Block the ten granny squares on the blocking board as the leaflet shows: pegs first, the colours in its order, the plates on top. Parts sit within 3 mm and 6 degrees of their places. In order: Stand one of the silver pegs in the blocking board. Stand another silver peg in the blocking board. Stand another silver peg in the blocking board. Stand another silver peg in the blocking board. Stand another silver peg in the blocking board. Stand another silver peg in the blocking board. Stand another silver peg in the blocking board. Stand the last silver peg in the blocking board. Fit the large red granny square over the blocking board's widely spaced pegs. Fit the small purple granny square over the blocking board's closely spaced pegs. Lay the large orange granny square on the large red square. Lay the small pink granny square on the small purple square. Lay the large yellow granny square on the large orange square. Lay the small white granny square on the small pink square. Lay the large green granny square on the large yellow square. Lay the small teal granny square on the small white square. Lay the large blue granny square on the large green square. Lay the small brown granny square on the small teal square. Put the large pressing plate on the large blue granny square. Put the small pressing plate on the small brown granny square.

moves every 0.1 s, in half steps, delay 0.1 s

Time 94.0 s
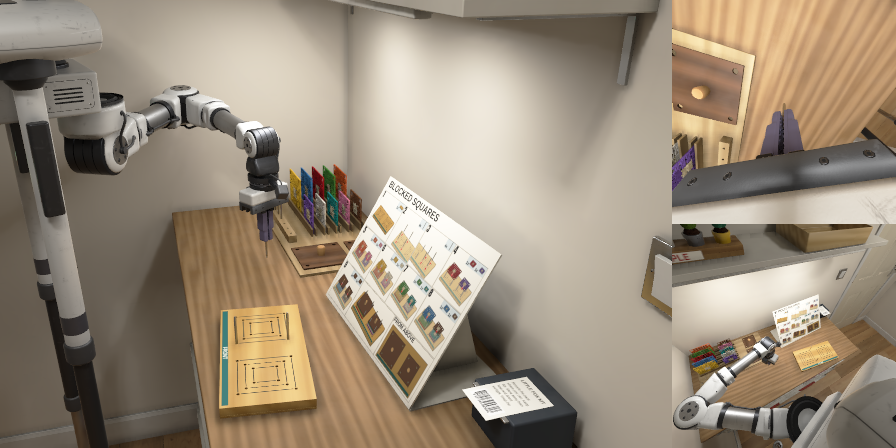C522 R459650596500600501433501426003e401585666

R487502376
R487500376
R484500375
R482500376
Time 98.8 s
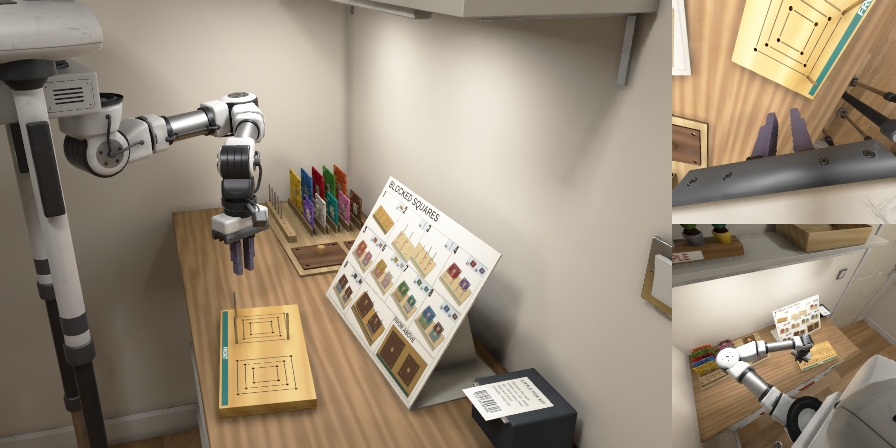C522 R454647554501600500433500426018e440584643

R522502623e393506575
R520500624e392508564
R519500623
R519500623
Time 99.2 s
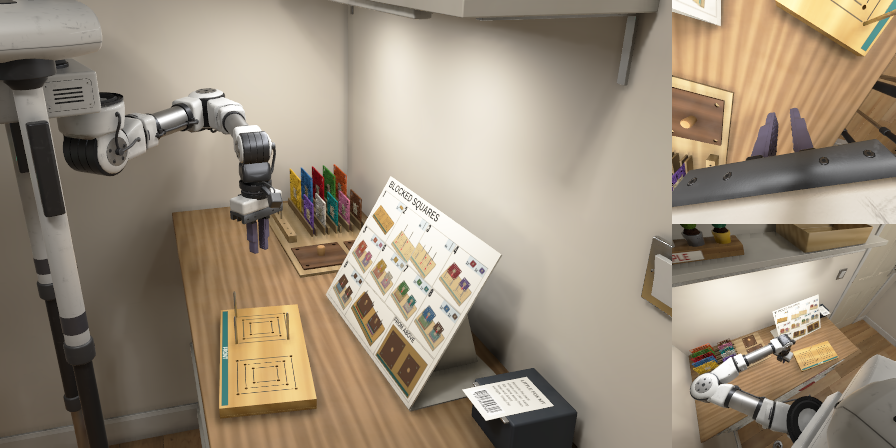C522 R459648581500600500433500426018e416586660

R518498624
R516498625
R514498626
R512498625501498502500
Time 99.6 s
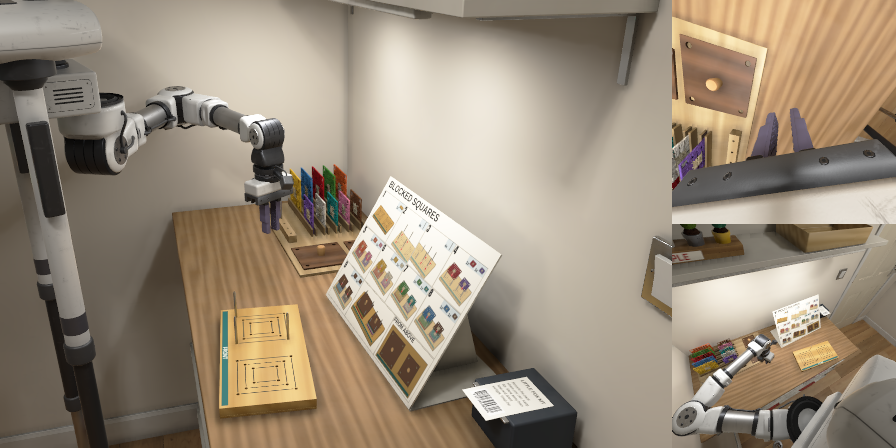C522 R463647608500600500433500426018e396586668

R509498624
R506498623
R502498624
R499500623
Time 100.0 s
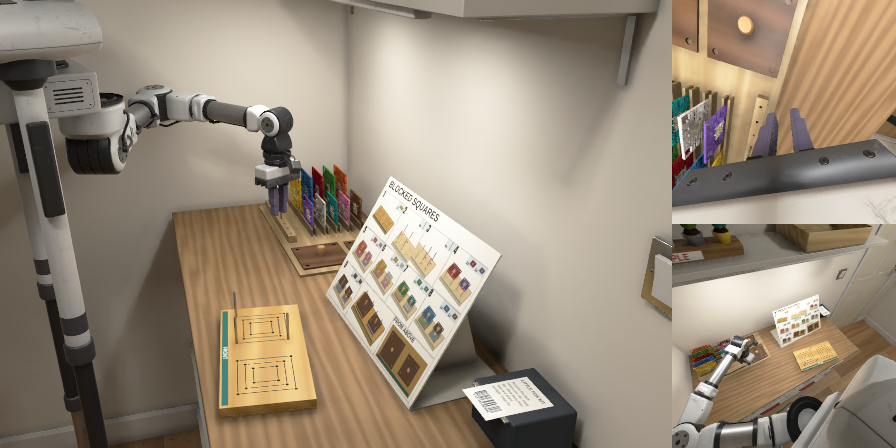C522 R464647635499600500433500425018e382585670

R495502616
R491504604e470512501
R490508579502500499500e479514500
R492512555e484510500
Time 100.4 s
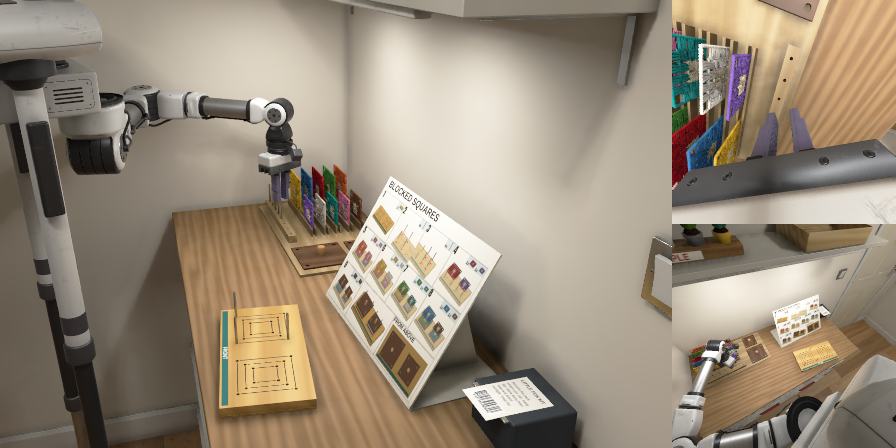C522 R463647660499600500433499425018e374586670

R496510530e490504503
R499504510
hold
hold
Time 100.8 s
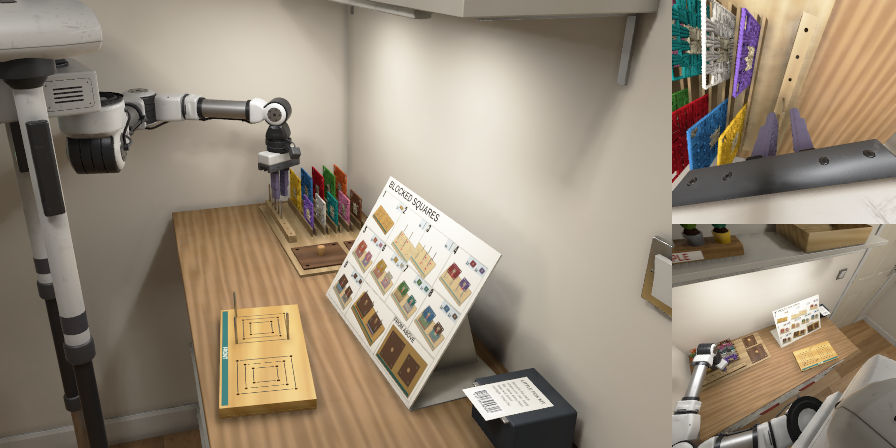C522 R462649668499600501433500425018e372587670

R502518499
R502534499
R502542499
R500538500
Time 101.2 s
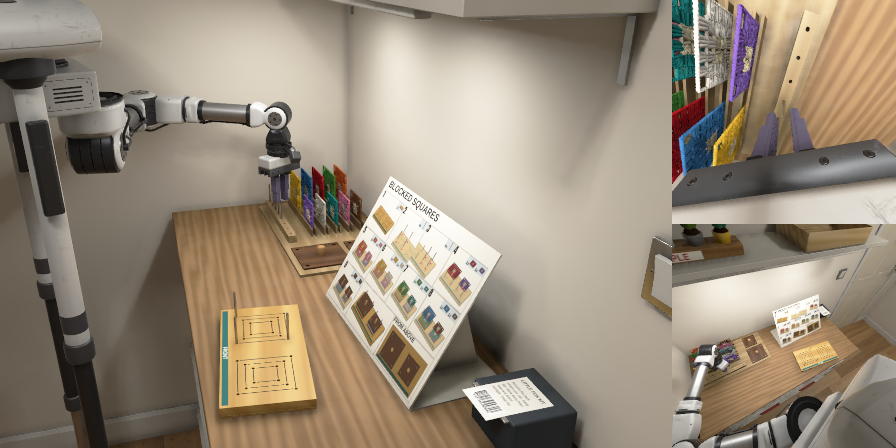C522 R462653667499600501433500425018e373589670

R500524500
hold
hold
hold
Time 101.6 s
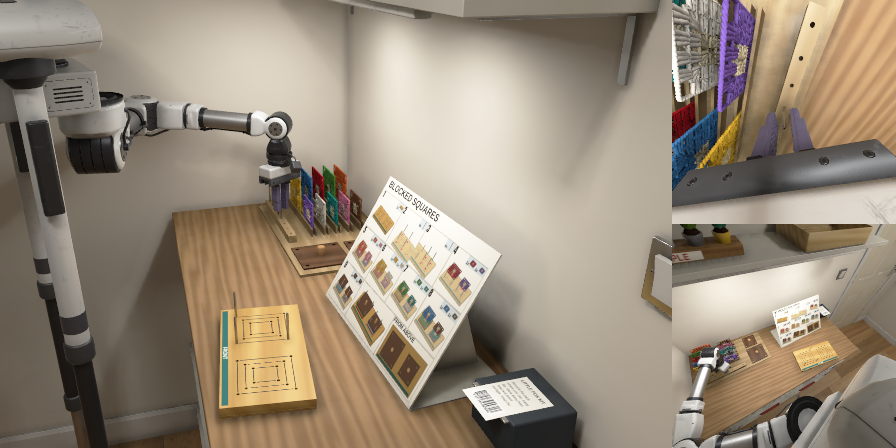C522 R462658667499600501433500425018e373592670

R500500500500500500482
hold
hold
hold
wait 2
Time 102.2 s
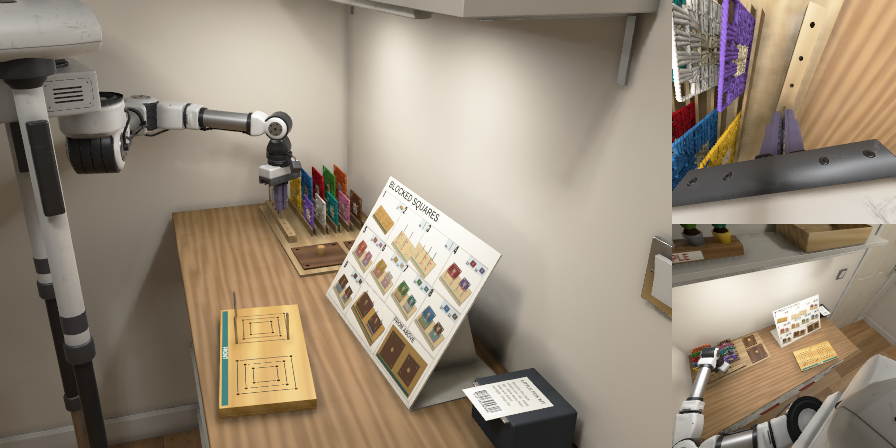C522 R462658667499600501433500425004e373592670

R500486500
R500460500
R503444489
R507444473
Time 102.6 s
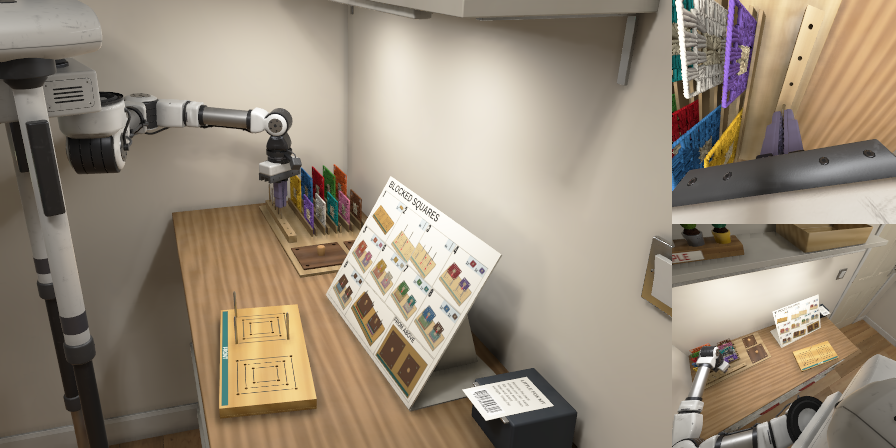C522 R462654667499600501433500425003e373590670

R515458445
R524478413
R527496390
R526506381
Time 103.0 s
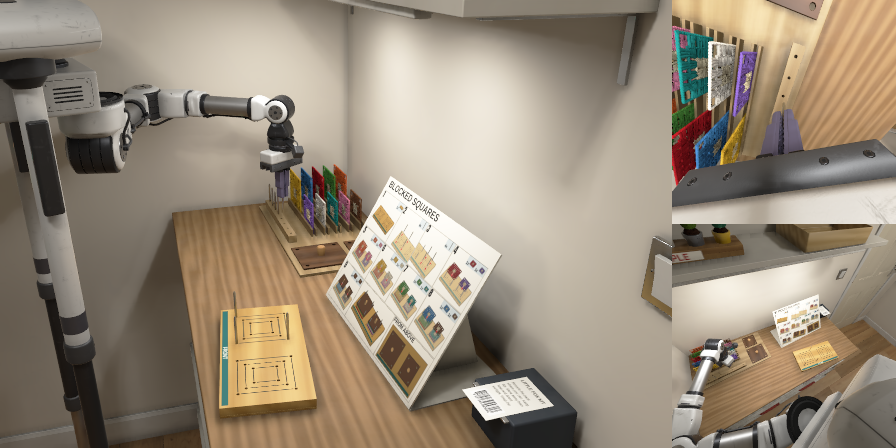C522 R465645656500600501433500425003e377585670

R524512378
R522514377e567510492
R517514377e572514489
R515512376e578512483
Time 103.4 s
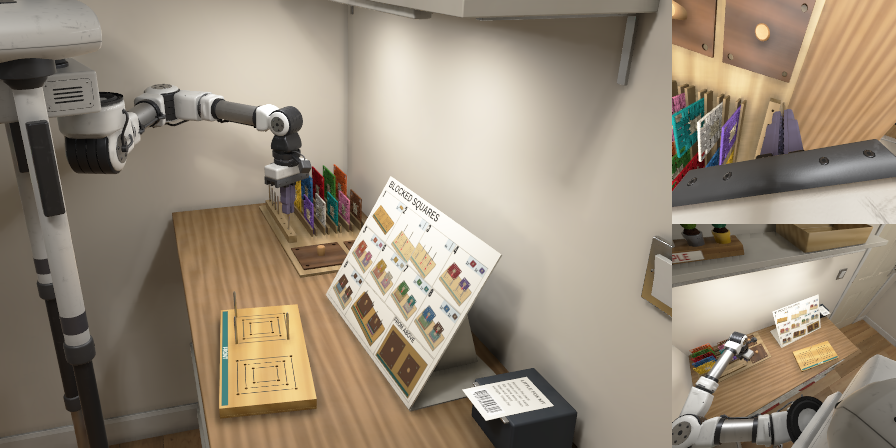C522 R471647630500600501433501425003e390585669

R512510376
R506508374
R503500376
R500500375
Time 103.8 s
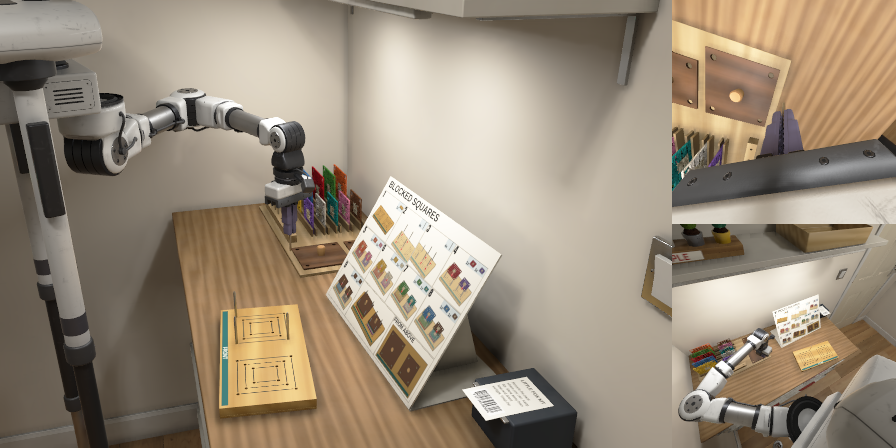C522 R473650603500600501433501425003e408586664

R500500375
R498498376e594506439
R498498376e592506431
R500502375e592506420
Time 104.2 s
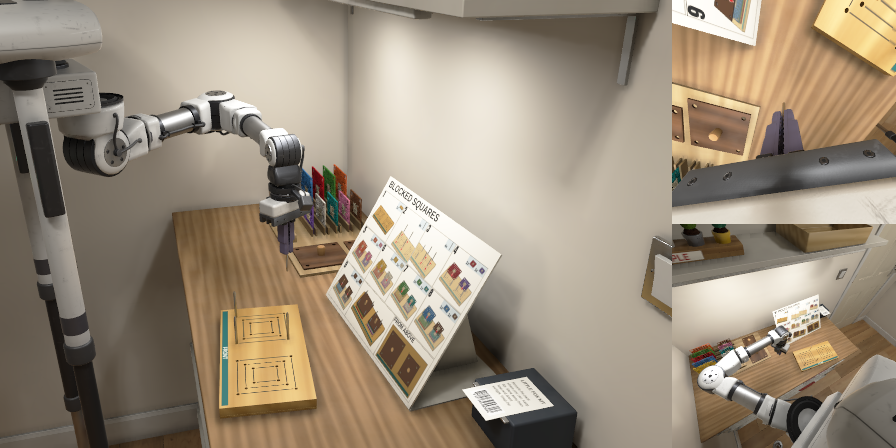C522 R473649576500600501433501425003e429586653

R503504381e584506417
R506506390e572504420
R505512412e556514429
R505514437e538510446
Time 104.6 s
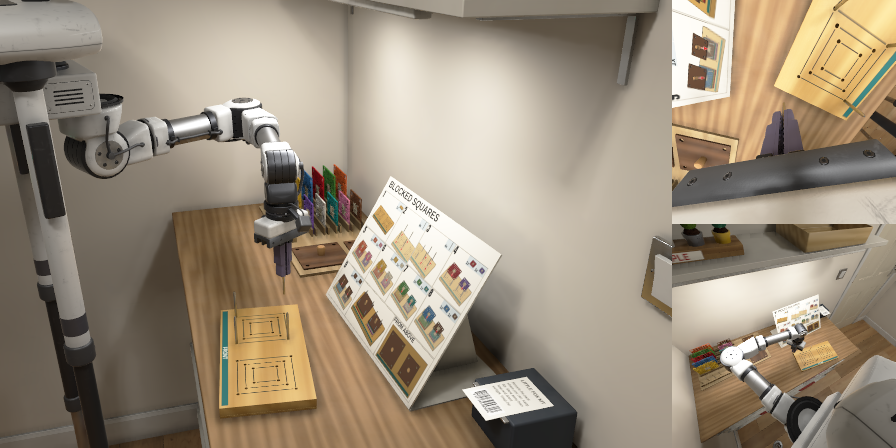C522 R474650550500600501433501425003e447587635

R502512464
R501508486
hold
hold
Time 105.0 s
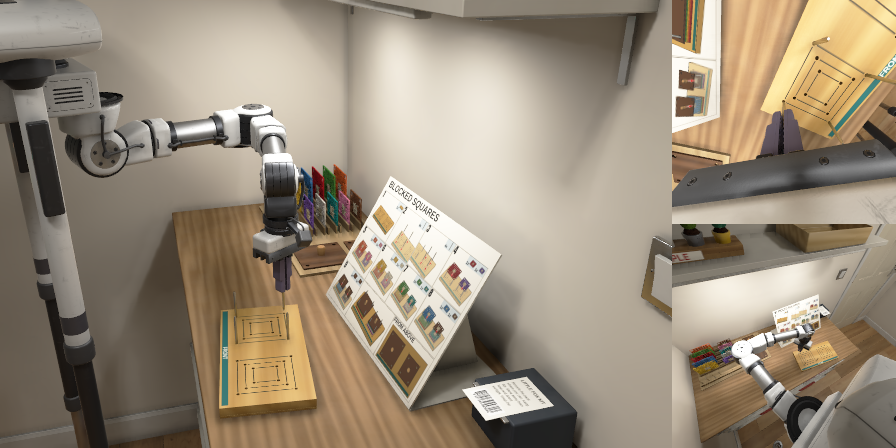C522 R475653541500600501433501425003e452589627

hold
R499504503
R500508504
R501510502
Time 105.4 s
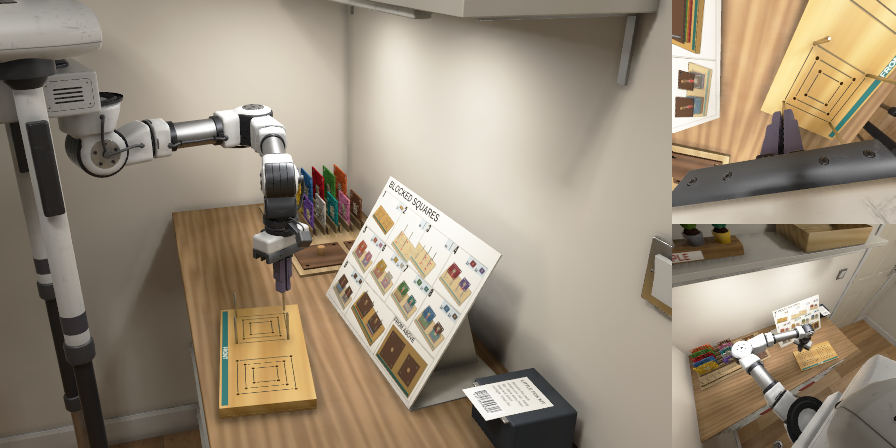C522 R475653541500600501433500425003e452589627

R500510500
R500512500
R500512500
R500512500
